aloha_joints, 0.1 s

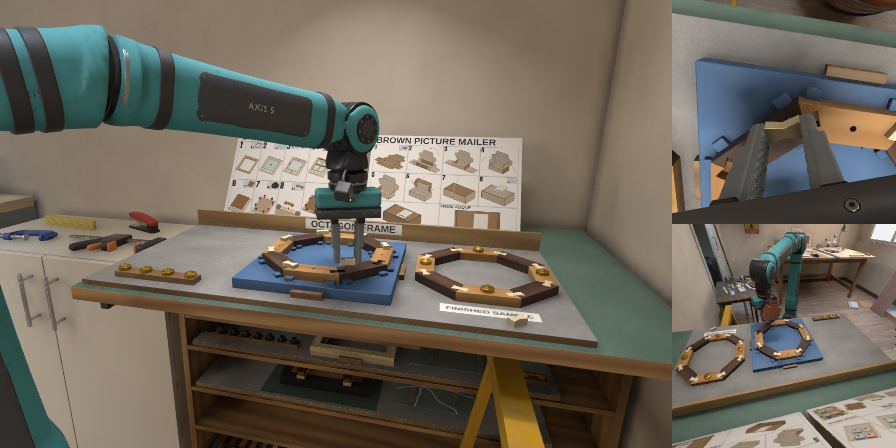R joints 20 -11 110 0 81 -53, 514 -166 85, 0 -1 -100, -55 84 -1, 27. Base. Camera -138 -461 338, 87 42 -26, 44 -90 1
[0.349, -0.191, 1.921, -0.007, 1.407, -0.927, 0.24, 0.000, 0.000, 0.000]

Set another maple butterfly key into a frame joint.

[0.320, -0.200, 1.945, 0.002, 1.398, -0.920, 0.00, 0.000, 0.000, 0.000]
